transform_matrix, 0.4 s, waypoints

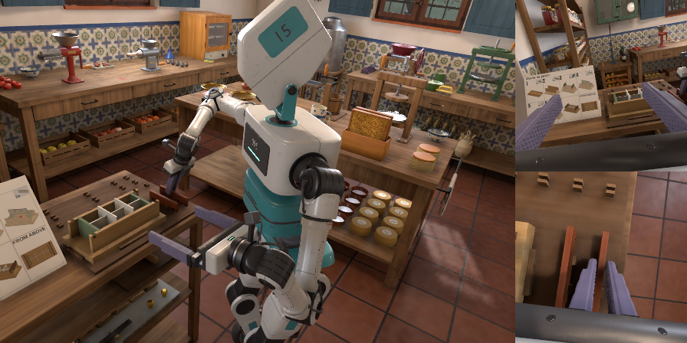R 340 -383 54, 20 -28 -94, -81 -59 0, 16. L 420 257 349, 56 -82 -9, -82 -57 -2, 128. Base. Camera 539 938 853, -36 -81 -46, -93 35 10
right matrix: 0.552 -0.809 0.201 0.340 -0.759 -0.588 -0.280 -0.383 0.344 0.002 -0.939 0.054; gripper: 0.016
left matrix: 0.038 -0.825 0.564 0.420 -0.085 -0.565 -0.821 0.257 0.996 -0.016 -0.092 0.349; gripper: 0.128
base: 0.000 0.000 0.000

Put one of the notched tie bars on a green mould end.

right matrix: 0.553 -0.809 0.200 0.340 -0.759 -0.588 -0.279 -0.382 0.343 0.002 -0.939 0.072; gripper: 0.000
left matrix: 0.038 -0.823 0.566 0.420 -0.085 -0.567 -0.819 0.257 0.996 -0.017 -0.092 0.349
